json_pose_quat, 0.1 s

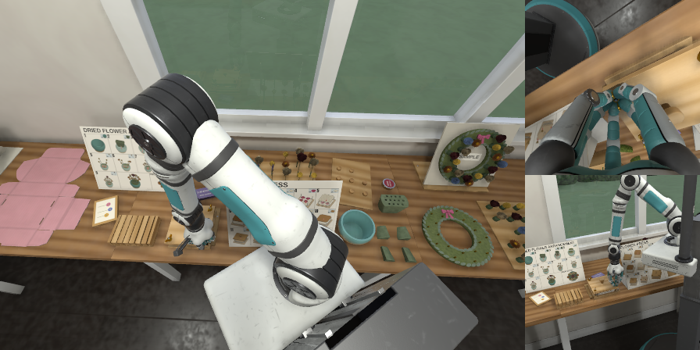R 379 182 77, 1 0 -100, 90 -44 0, 7, tips 0 -8 147, 14 -4 146, 10 13 146, -4 10 147, -7 -1 146. Base. Camera 4 151 943, 49 -30 -82, -52 -86 0
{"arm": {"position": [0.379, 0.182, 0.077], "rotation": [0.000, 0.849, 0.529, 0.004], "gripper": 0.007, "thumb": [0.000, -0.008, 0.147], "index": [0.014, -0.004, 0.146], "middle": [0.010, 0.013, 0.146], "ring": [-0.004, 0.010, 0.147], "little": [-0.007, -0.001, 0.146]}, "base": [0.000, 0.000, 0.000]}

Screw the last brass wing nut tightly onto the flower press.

{"arm": {"position": [0.377, 0.184, 0.076], "rotation": [-0.003, 0.937, 0.349, 0.002], "gripper": 0.000, "thumb": [0.000, 0.005, 0.138], "index": [-0.002, 0.003, 0.136], "middle": [-0.001, -0.003, 0.135], "ring": [0.006, -0.008, 0.134], "little": [0.012, 0.004, 0.134]}}
